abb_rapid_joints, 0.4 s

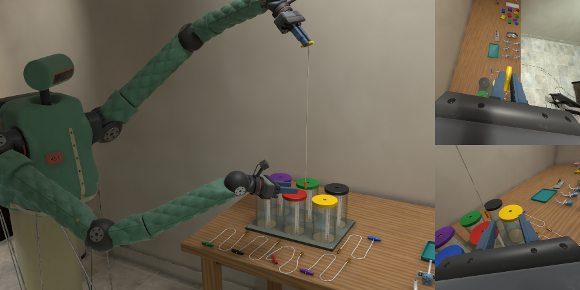R joints 60 -13 -44 63 -127 39 -18, 959 431 222, 46 86 -24, 88 -47 0, 45. L joints -31 142 42 62 -63 64 16, 948 527 722, 69 7 -72, 9 -100 0, 13. Torso joints 614. Camera 1930 -906 922, -67 67 -31, 72 70 -4
T_ROB_R: MoveAbsJ [59.7,-12.8,-43.6,62.8,-126.7,38.7,-18.5], vmax, fine, tool0;
T_ROB_R: g_MoveTo 45.0;
T_ROB_L: MoveAbsJ [-31.0,141.5,41.9,61.8,-63.0,64.1,16.0], vmax, fine, tool0;
T_ROB_L: g_MoveTo 12.8;
Set_torso [613.6];

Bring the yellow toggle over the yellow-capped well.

T_ROB_R: MoveAbsJ [59.7,-12.8,-43.6,62.9,-126.8,38.8,-18.4], vmax, fine, tool0;
T_ROB_L: MoveAbsJ [-35.1,143.6,44.4,55.5,-62.5,64.7,13.5], vmax, fine, tool0;
T_ROB_L: g_MoveTo 0.0;
